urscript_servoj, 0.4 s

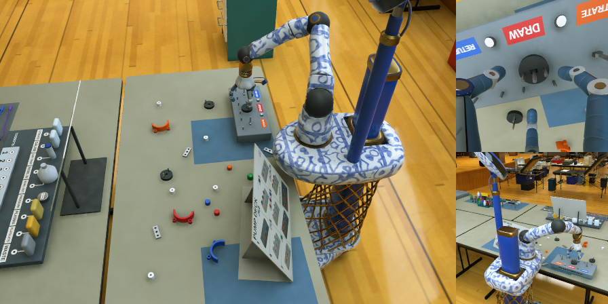R joints -73 -58 -111 116 -66 60 -48, 293 -337 907, 0 0 -100, 72 70 0, 86, tips 0 -50 147, 43 25 147, -47 27 147. Torso joints 579. Base. Camera 542 1174 2166, -7 -68 -73, -99 12 -1
servoj([-1.2788, -1.0056, -1.9323, 2.0279, -1.1517, 1.0407, -0.8296])
rq_move(100)
set_thumb([0.000, -0.050, 0.147])
set_index([0.043, 0.025, 0.147])
set_middle([-0.047, 0.027, 0.147])
set_torso([0.579])
set_base([0.000, 0.000, 0.0000])

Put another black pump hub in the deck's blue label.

servoj([-1.4561, -1.0068, -2.0188, 1.7936, -1.0331, 1.0756, -0.3979])
rq_move(104)
set_index([0.042, 0.025, 0.147])
set_middle([-0.044, 0.026, 0.147])
